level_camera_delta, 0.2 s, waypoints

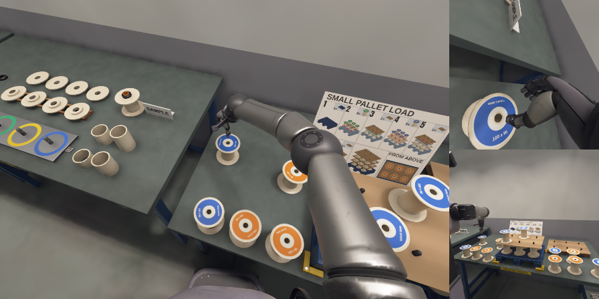R -2 616 520, 6 99 -9, -45 11 89, 51, tips 13 7 104, 17 71 105, 3 71 105, -11 72 102. Base. Camera 757, 0 82 57, 100 0 0

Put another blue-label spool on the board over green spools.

R500507501501500500501t500499500i500500500m500500500r500499501 B500500500
